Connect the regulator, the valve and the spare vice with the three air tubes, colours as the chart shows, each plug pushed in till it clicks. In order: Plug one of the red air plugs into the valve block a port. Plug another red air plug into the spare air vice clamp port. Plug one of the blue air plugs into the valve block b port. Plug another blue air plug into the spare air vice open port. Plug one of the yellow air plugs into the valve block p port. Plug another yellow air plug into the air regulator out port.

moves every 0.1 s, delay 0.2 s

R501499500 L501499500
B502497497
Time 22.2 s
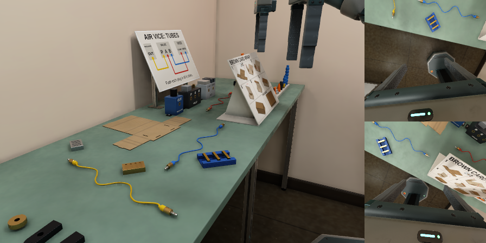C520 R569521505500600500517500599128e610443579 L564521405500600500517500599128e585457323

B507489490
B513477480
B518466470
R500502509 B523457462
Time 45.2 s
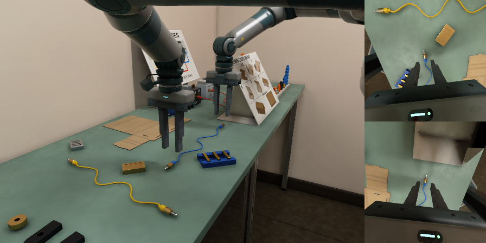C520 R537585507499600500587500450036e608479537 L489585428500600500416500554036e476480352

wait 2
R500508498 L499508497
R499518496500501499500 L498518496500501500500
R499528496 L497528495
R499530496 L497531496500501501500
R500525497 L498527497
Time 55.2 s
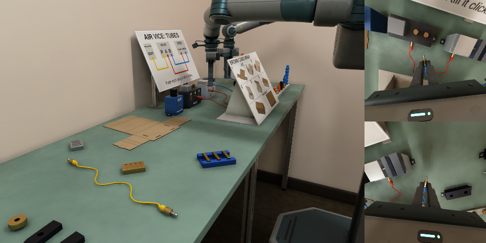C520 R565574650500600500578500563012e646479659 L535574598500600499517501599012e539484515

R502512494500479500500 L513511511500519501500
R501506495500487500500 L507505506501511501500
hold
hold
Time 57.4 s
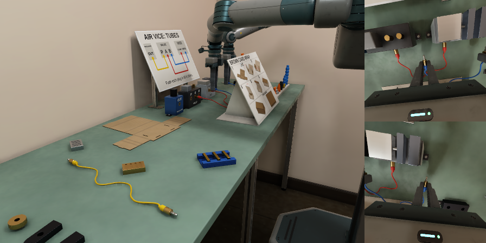C520 R563581643499600500550500587012e642483657 L538581602500600500550500587012e541490519

R482509480 L483510484
R488514489 L489515491
R492515497 L493515498
R493511501 L494510502500500501500
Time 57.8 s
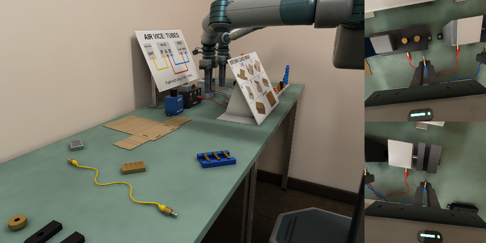C520 R554582634500600500550500587012e633485652 L530583594500600500550500587012e537490513

R494506502 L495504503
R494501502 L495501502
R494499502 L494499502
R493498503 L493498503
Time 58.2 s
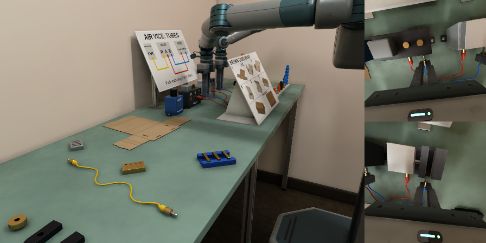C520 R551587634500600500550500587012e630488650 L528587595500600500550500587012e538493514

R492499504 L492498504
R491499505 L491499504
R489499505 L489498505
R488499505 L488498506
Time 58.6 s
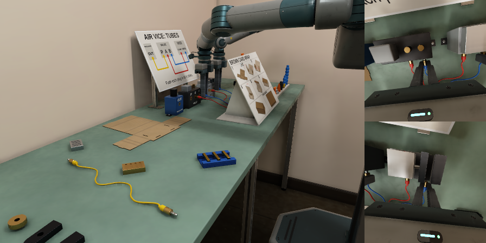C520 R549587636500600500550500587012e628489649 L526587596500600499550500587012e539495515

R490499504 L490498505
R491499504
hold
hold
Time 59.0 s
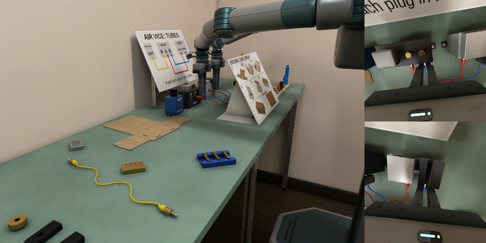C520 R547587637501600500550500587012e626491647 L523587597501600499550501587012e541497518

hold
R499499499 L499498500
R502498497 L502498499
R503498496 L503498498
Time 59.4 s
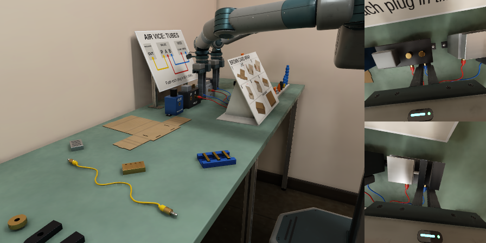C520 R546587637501600500550500587012e625491646 L523587597501600499550501586012e542497519

hold
hold
R502498497
hold
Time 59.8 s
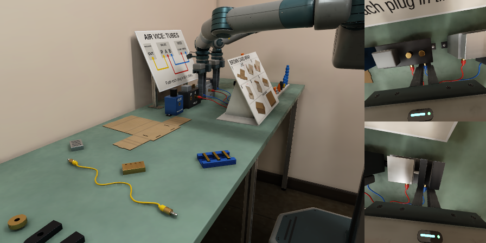C520 R546587637500600500550500586012e627490648 L523587597500600499550501587012e540495517

R502498497500499500524 L502498498500501500524
hold
hold
hold
R501498499 L500498499
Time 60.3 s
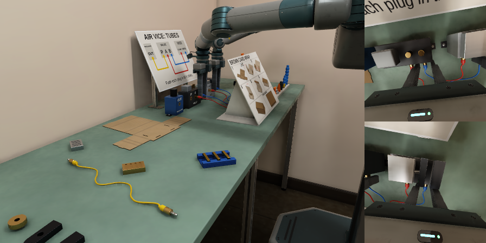C520 R547587637499600500550500587036e627490648 L524587597500600499551501586036e540495517

R501489498 L501489498
R502477496500501500500e499486500 L501478496e498486498
R502471491500508500500 L495468485501499500500
R502472485500515500500 L488464472
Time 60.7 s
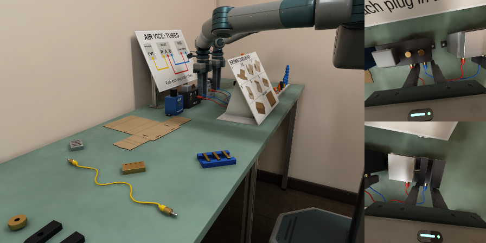C520 R547585637499600500550500587036e628488648 L524585597500600499551501586036e540493516

R501478478500523500500 L480466459500498500500
R499481474500528500500 L475469453
R499484473500531500500 L473470450500498499500e482479456
R499484473500532500500 L474471450500498499500
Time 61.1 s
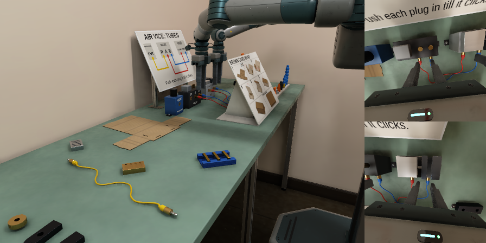C520 R548577633499600500562500578036e628482648 L520575590499600500550500587036e534486507

R500484472500533500500 L475471452
R500483472499533500500 L478474456499498500500
R499484472499532500500e488488489 L483480466
R499485473499532500500 L489487477
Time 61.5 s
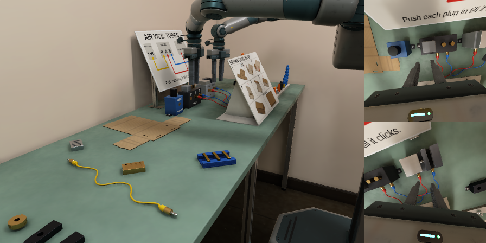C520 R547572623499600501587500549036e626478646 L510565573500600501548500588036e528478490

R499484474500532500500 L495493488
R500485474500532500500
R500484473500532500500
R500484474499532500500
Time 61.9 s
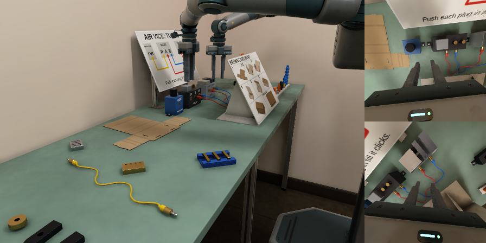C520 R546567614499600501599500510036e623473643 L505560563500600500547500588036e526475482

R500486476499528500500
R500488480500523500500
R501492488500514500500
hold
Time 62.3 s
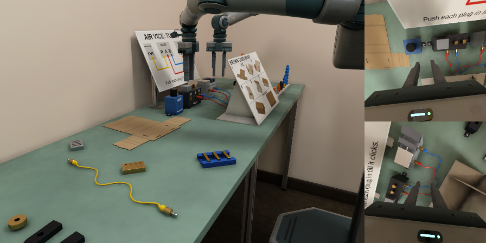C520 R546561604500600500595500469036e619467639 L505559563500600500547500588036e526475481

hold
hold
hold
hold
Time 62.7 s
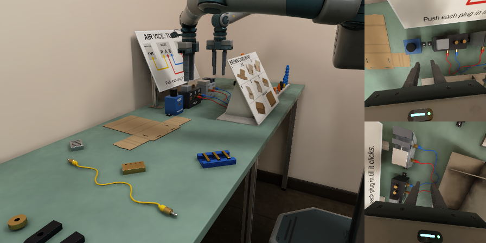C520 R545560601500600500592500461036e619467638 L505559563500600500547501588036e526475481

L501499500
R502499500
hold
L502499500
hold
